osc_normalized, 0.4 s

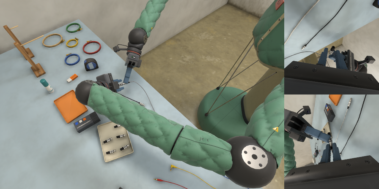R 792 366 905, 12 84 -53, 32 -54 -78, 9. L 814 396 908, -25 -70 -67, 41 -70 58, 25. Camera 604 818 1527, 13 -53 -84, -98 -19 -3

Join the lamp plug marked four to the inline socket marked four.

[0.000, 0.000, 0.000, 0.000, 0.000, 0.000, 1.00, 0.042, 0.123, 0.124, 0.017, -0.033, -0.121, 0.54]
